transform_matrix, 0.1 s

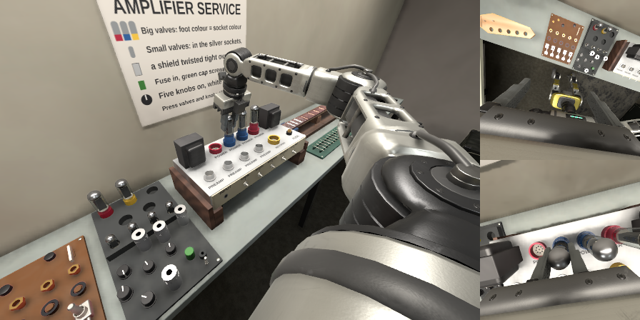R 514 -466 200, 25 -2 -97, -10 -100 0, 32. L 374 155 578, 0 0 -100, 0 -100 0, 110. Base. Head -48 38. Camera 98 -64 496, 53 -59 -61, -74 -67 0
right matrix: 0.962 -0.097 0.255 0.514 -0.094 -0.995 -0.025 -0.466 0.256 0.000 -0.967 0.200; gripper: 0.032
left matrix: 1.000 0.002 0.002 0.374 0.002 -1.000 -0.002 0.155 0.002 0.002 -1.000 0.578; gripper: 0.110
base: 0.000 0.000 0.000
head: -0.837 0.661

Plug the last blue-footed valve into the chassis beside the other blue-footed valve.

right matrix: 0.962 -0.097 0.255 0.514 -0.094 -0.995 -0.026 -0.466 0.256 0.001 -0.967 0.202; gripper: 0.042
left matrix: 1.000 0.002 0.002 0.373 0.002 -1.000 -0.002 0.155 0.002 0.002 -1.000 0.578
